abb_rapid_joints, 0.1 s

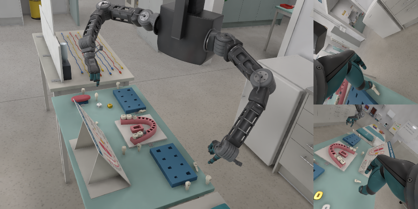R joints 39 89 -56 120 -75 45 138, 414 -318 240, 0 1 -100, 48 88 1, 29, tips 15 17 124, 15 77 125, 6 44 74, -10 40 66. L joints 79 63 -121 71 -47 88 7, 375 434 98, 0 -37 -93, 93 33 -14, 28, tips 15 -17 124, 15 -77 125, 7 -44 74, -10 -41 66. Torso joints 467. Base. Camera 1443 750 1082, -71 -44 -55, -58 81 9
T_ROB_R: MoveAbsJ [38.5,89.0,-55.6,120.2,-74.7,44.8,138.1], vmax, fine, tool0;
T_ROB_R: g_MoveTo 28.6;
T_ROB_R: Set_thumb [15.2,16.5,124.3];
T_ROB_R: Set_index [15.3,76.7,125.3];
T_ROB_R: Set_middle [6.1,43.5,74.3];
T_ROB_R: Set_ring [-9.8,40.1,66.0];
T_ROB_L: MoveAbsJ [78.7,63.0,-120.6,70.8,-46.8,88.4,6.6], vmax, fine, tool0;
T_ROB_L: g_MoveTo 28.0;
T_ROB_L: Set_thumb [15.0,-17.4,124.2];
T_ROB_L: Set_index [15.0,-76.8,125.3];
T_ROB_L: Set_middle [6.6,-43.9,74.0];
T_ROB_L: Set_ring [-9.8,-40.5,65.6];
Set_torso [466.6];
Set_base [0.0,0.0,0.0];

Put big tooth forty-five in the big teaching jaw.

T_ROB_R: MoveAbsJ [38.6,89.0,-55.6,120.1,-74.7,44.8,138.1], vmax, fine, tool0;
T_ROB_R: Set_thumb [15.2,17.0,124.4];
T_ROB_R: Set_index [15.3,76.8,125.3];
T_ROB_R: Set_middle [6.1,43.6,74.6];
T_ROB_R: Set_ring [-9.8,40.1,65.3];
T_ROB_L: MoveAbsJ [79.0,61.8,-120.8,70.2,-48.4,89.4,5.4], vmax, fine, tool0;
T_ROB_L: g_MoveTo 28.1;
T_ROB_L: Set_thumb [15.1,-17.2,124.2];
T_ROB_L: Set_middle [6.6,-43.2,73.3];
T_ROB_L: Set_ring [-9.8,-40.5,65.7];
